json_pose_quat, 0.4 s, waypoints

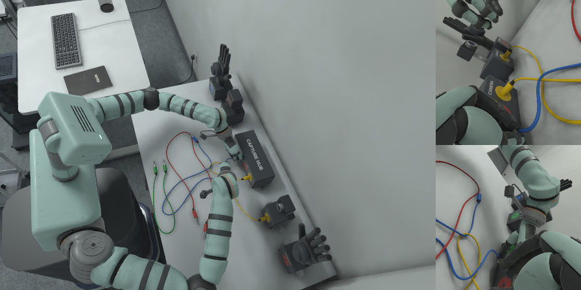R 566 -76 931, 25 0 -97, 28 96 7, 23, tips 13 22 104, 18 57 106, 3 57 106. L 650 27 842, 24 -15 -96, -28 94 -22, 3, tips 15 -32 105, 18 -43 105, 3 -52 105. Base. Camera 330 -427 1872, 23 45 -86, 94 -32 8
{"right": {"position": [0.566, -0.076, 0.931], "rotation": [0.124, 0.145, 0.981, 0.017], "gripper": 0.023, "thumb": [0.013, 0.022, 0.104], "index": [0.018, 0.057, 0.106], "middle": [0.003, 0.057, 0.106]}, "left": {"position": [0.650, 0.027, 0.842], "rotation": [0.109, -0.153, 0.978, -0.094], "gripper": 0.003, "thumb": [0.015, -0.032, 0.105], "index": [0.018, -0.043, 0.105], "middle": [0.003, -0.052, 0.105]}, "base": [0.000, 0.000, 0.000]}

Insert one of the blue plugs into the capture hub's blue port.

{"right": {"position": [0.567, -0.076, 0.931], "rotation": [0.124, 0.145, 0.982, 0.017], "index": [0.018, 0.058, 0.106], "middle": [0.003, 0.057, 0.105]}, "left": {"position": [0.650, 0.028, 0.844], "rotation": [0.110, -0.158, 0.977, -0.094], "gripper": 0.000, "thumb": [0.016, -0.055, 0.092], "index": [0.016, -0.032, 0.098], "middle": [0.004, -0.045, 0.101]}}
